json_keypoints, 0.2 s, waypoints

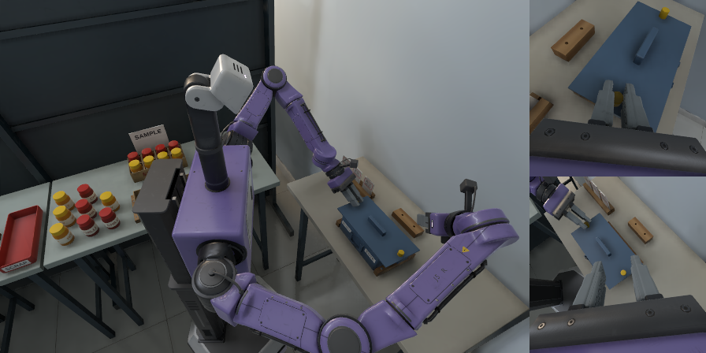R 606 -82 313, 4 67 -74, 100 -6 0, 38. L 507 157 106, 58 -54 -61, -69 -72 -1, 16. Base. Camera 202 -537 934, -3 71 -70, 100 1 -3
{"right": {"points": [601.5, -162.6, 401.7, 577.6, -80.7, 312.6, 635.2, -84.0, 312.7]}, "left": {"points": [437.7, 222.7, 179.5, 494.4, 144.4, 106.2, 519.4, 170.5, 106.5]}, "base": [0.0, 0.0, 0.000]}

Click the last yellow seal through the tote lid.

{"right": {"points": [603.0, -162.4, 400.8, 578.9, -80.4, 311.7, 636.5, -83.7, 311.8]}, "left": {"points": [438.9, 223.3, 167.1, 499.7, 151.0, 92.4, 513.7, 165.5, 92.4]}}
